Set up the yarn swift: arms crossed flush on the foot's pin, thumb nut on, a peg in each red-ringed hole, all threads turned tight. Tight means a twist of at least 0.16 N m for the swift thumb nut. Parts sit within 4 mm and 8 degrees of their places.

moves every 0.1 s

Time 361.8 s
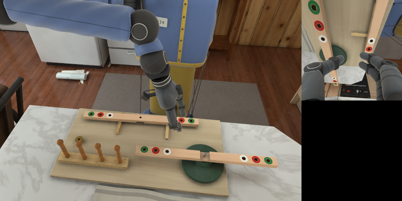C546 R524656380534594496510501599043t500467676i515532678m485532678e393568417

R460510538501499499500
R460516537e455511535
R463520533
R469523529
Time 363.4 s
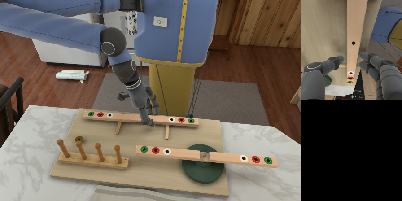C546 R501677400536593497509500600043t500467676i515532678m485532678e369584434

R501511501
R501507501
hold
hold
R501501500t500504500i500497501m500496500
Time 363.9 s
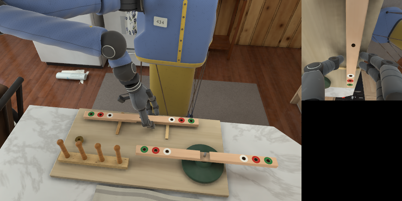C546 R501679400536593498509499600042t500467676i515532677m485532678e369586433

R501500500t500508500i500493501m500492500
R501500501t500501500i500500501m500499500
Rt500507499i500494499m500494499
Rt500517494i500486496m500487496
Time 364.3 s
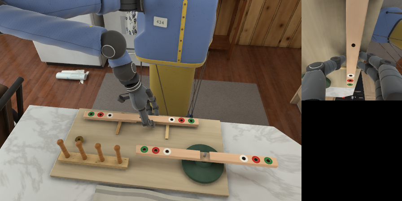C546 R501679400536593497509499600030t500474676i515527678m485526678e369586433

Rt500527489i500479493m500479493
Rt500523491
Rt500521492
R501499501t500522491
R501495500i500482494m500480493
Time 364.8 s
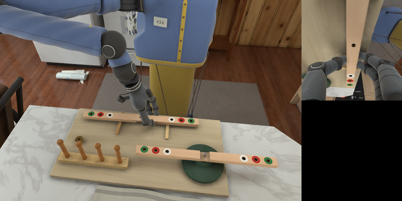C546 R501679401536593497509500600026t500476675i515525677m485525677e368586434

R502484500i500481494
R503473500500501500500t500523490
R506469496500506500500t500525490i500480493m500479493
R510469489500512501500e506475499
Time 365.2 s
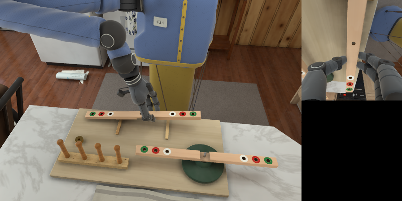C546 R502669399536593496512500599026t500476675i515524677m485524677e369581434

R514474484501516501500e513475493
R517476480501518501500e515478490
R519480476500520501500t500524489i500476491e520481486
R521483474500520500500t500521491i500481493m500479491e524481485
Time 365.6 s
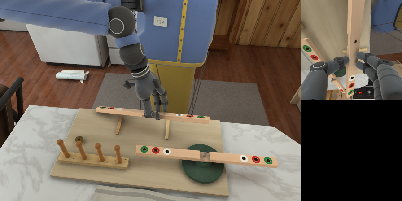C546 R508659391533594488537499593017t500482674i515522677m485522677e377572429

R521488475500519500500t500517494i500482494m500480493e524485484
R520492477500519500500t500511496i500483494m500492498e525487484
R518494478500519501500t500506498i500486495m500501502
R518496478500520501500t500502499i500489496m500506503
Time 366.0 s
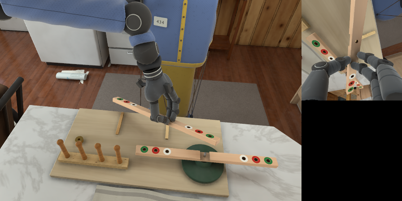C546 R515655381529594481559498581007t500487673i515524679m485508673e388566421

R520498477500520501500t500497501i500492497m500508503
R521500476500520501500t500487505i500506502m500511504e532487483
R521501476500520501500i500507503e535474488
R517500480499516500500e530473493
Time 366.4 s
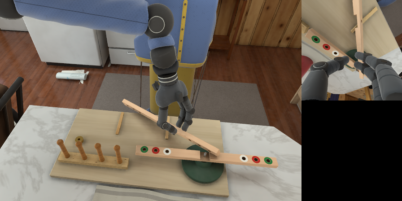C546 R523655369520595474582499557017t500480675i515519677m485519677e403560413

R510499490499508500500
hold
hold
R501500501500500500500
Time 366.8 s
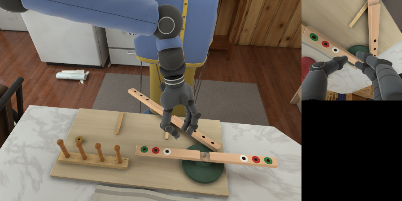C546 R525654366518594472586499551020t500478676i515521678m485520678e407557412

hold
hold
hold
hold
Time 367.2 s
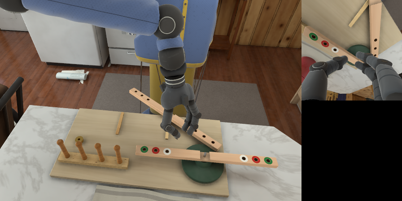C546 R526654366518594472586499551020t500478676i515521678m485520678e408557412

R496505516501498502500t500491500i500509500m500509500
R492510532502496504500t500487500i500513500m500513500
R489512544502494506500e494490507
R488513549502492506500e498472514
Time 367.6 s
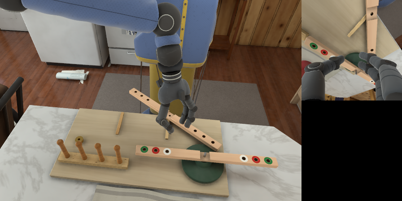C546 R522657377515596475583502555042t500466676i515531678m485531678e406555413

R487514551503492507500e501471513
R486514551504492507500e502482509
R487516551504492507500e501491504
R487516550504492507500e503492503
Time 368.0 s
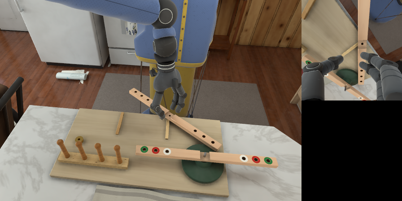C546 R517662396509597479577507564046t500465676i515534678m485533678e408547417

R487515547504493507500
R489514541503494506500
R494515527502497504500
R498517512
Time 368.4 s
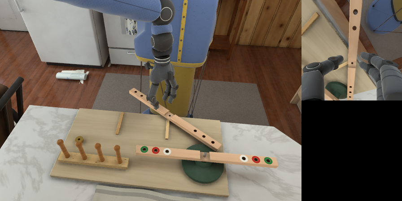C546 R511669415502598483570511571046t500465676i515534678m485533678e411547415

R500512503501499501500
hold
hold
hold
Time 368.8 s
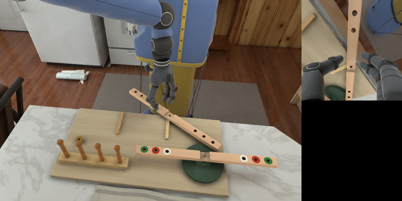C546 R510672416502599484569510572046t500465676i515534678m485533678e411549414

hold
hold
hold
R502502500
hold
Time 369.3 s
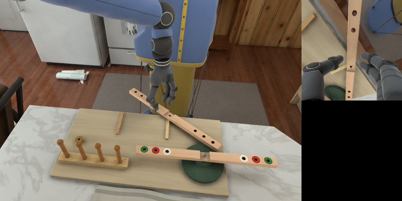C546 R510672416502599484569510572046t500465676i515534678m485533678e411549414

hold
hold
R500506500500501501500
R500512499
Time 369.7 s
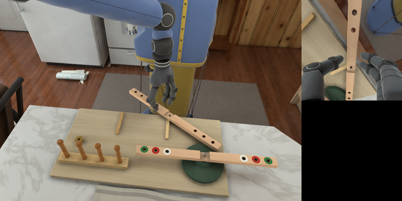C546 R510674415501599484569511571046t500465676i515534678m485533678e412550413

R500516498500500501500
R500516498499500501500
R500514499e500504498
R500511500e498502500
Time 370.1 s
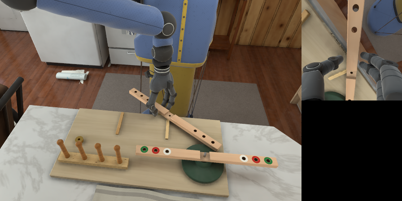C546 R510680414500599483569512571046t500465676i515534678m485533678e414554410

R501506500
hold
hold
Rt500503500i500496500m500496500
Rt500511500i500488500m500488500
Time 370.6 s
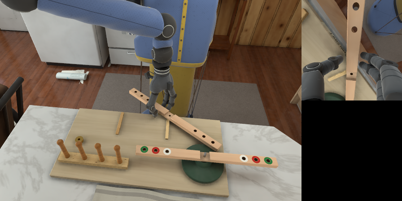C546 R510681414500599483569512571046t500465676i515534678m485533678e414555410

Rt500511500i500488500
Rt500502500i500497500m500498500
Rt500508497i500494497m500494497
Rt500519492i500487494m500486494
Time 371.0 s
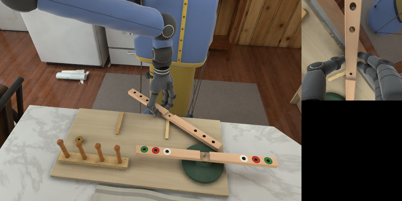C546 R510681414500599483569512571029t500473676i515524678m485525678e414555410

Rt500525489i500482493m500481493
R501499501
R501497501501500500500t500525490i500480493m500479493
R501493500503500499500
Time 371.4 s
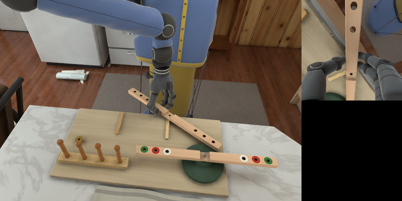C546 R510680414500599484569511571026t500475675i515523677m485524677e414555410

R501489500506500498500
R501484500508500497500
R501483500508500496500
R501488500
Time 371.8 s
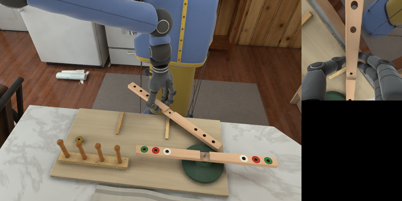C546 R510674414504600494569501572026t500476675i515524677m485524678e406554414

hold
hold
hold
R500485501
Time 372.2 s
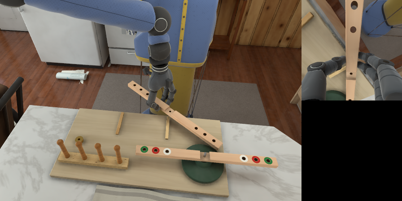C546 R510673414505600495569500572026t500476675i515524677m485524678e405554415

R498470501500500499500e488476520
R493461501501502497500e476476529
R488461500503504495500e463482536
R480464498506506491500e449489546
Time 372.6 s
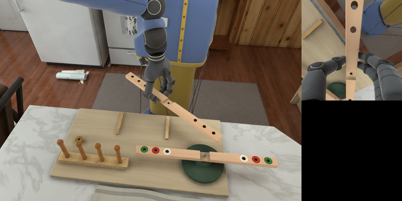C546 R507659414508600497571496570026t500476675i515524677m485524678e396546425

R474468497508509488500e438501552
R468471497508510487500e434514555
R466476498508510487500e438523554
R466480499508510487500e442527554
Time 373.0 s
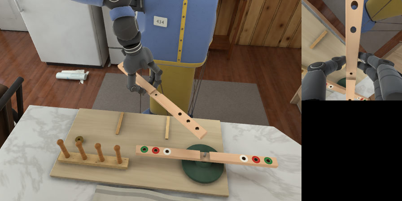C546 R494646413526596506577475558026t500476675i515524677m485524678e371550446

R466485499508510487500e447530554
R465491500507511487500e452533555
R464495502507511487500e456535557
R463497503507511487500m500478491e460536558
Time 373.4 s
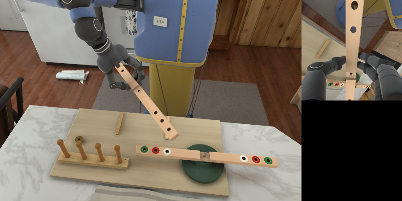C546 R480641413545589510579455542026t500476675i515524677m485524678e350564468

R462498503506511487500e464536560
R461500504506511487500e469536560
R461501504506511487500e474534560
R461501505505511486500e478534563
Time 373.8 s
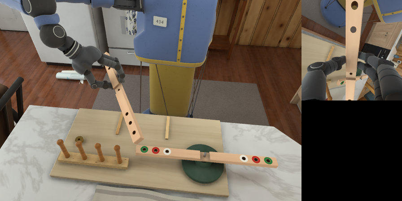C546 R463640414563577509573437524026t500476675i515524677m485524677e337579492

R460501507503511486500
R459502509503511486500
R459502510503511485500
R460502510502511485500
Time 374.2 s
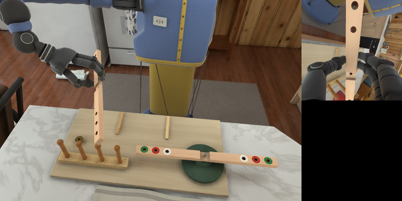C546 R446640417579561501561421509026t500475675i515524677m485524677e331594520

R461503510502511486500
R461504511501510486500
R461505512500510486500
R461506513499511486500
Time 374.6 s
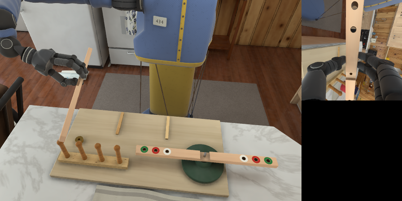C546 R429641421590543489543410500026t500475675i515524677m485524677e331605545

R461506514499511485500e511521558
R463508514499511485500
R467511512498511485500
R472517511498511486500
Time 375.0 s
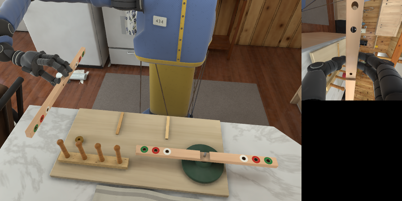C546 R413644426594523474522403495026t500475675i515523677m485524677e336612568

R477522510498511487500
R485535508497510488500e511514527
R492547506496510488500e508515518
R497550503496509489500e503509506
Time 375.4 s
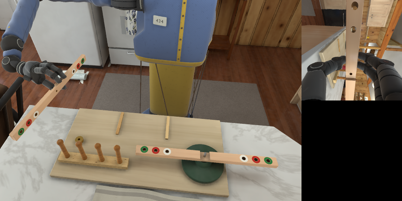C546 R405657429591504460503400497026t500475675i515523677m485524677e340618579

R500546502497507491500e497498494
R502538501498504495500e493490485
R502533501499502499500e493490482
R502528501e493489480
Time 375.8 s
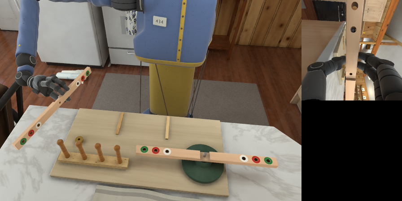C546 R405672429589494454494400500026t500475675i515523677m485524677e337615572

R501524501e494492483
R502514501e497495489
hold
R501500501
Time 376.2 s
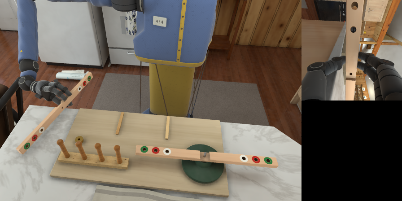C546 R405681429588495454494400500026t500475675i515523677m485524677e335612566

hold
hold
hold
R501499500
R501499500
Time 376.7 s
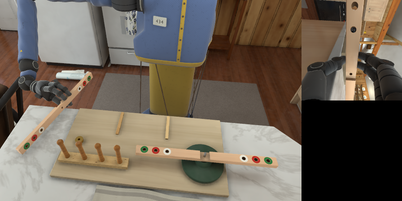C546 R405680429588495454494400500026t500475675i515523677m485524677e335612566

hold
hold
R501503500500500503500
R501507499501500506500
R501509500e500495498
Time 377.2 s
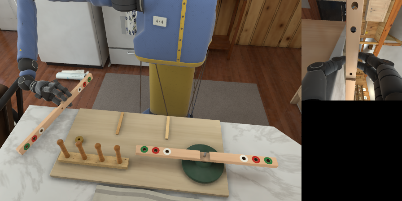C546 R405682429588499453498400499026t500475675i515523677m485524677e335612567

R501509501
R501508501
R501505500
R502503501e499496496
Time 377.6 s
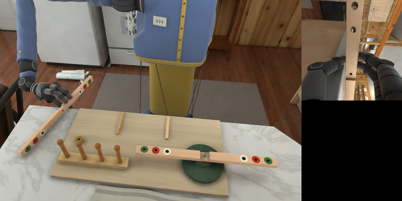C546 R405685429588500453499400499026t500475675i515523677m485524677e335611564

R502502501
hold
hold
hold
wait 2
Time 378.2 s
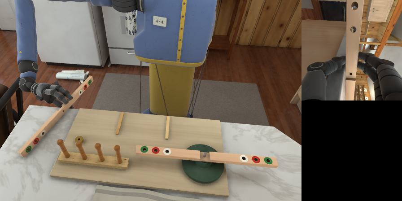C546 R405685429589500453499400499026t500475675i515523677m485524677e334610563

R501500501
R501500502
hold
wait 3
R501501500t500519493i500485495m500483494
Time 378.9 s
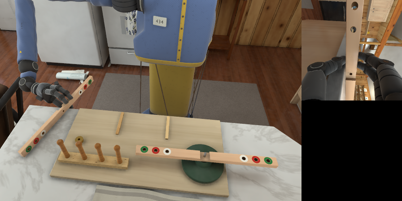C546 R405685429589500453499400499026t500475675i515523677m485524677e334610563

Rt500506498i500495498m500494498
Rt500499500i500501500m500501500
Rt500498500i500502500m500502500
Rt500498500i500503500m500503500
